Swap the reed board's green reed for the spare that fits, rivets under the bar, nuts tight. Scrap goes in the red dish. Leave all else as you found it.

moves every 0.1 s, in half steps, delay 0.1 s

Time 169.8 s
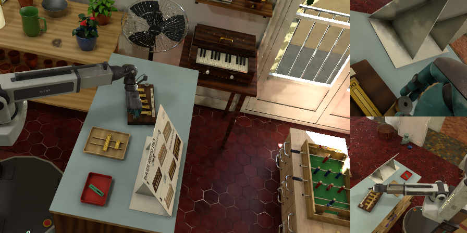C549 R502876574499600500553501415027t515526622i524568623m506568623r492528565l483531556e458823585

R497502500500394497500t500498500i500503500r499501505l500499508
R497502500501394498500l500501509
R497500500501394498500r500501503l500501505
R497500500501394498500t500501500r500501503
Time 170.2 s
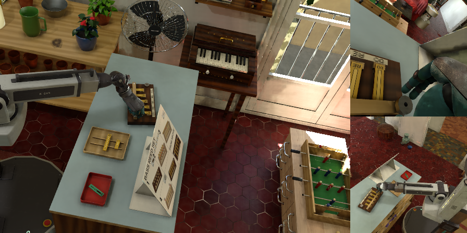C549 R502876574499600500597501475034t515523622i524572623m506571623r492530572l482530565e449823569

R497500500501394498500r500501503l500501502
R498500499503394500500r500501503l500501502
R500500500503396500500r500501503l500501502
R499500502504394498500l500501502
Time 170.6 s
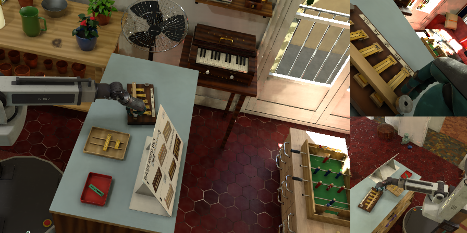C549 R502876574499600498587501549033t515523622i524572623m506571623r492531576l482532568e455823554

R499500502503394500500l500501503
R500500503502394501500
R500500503503394503500
R499500502503394503500
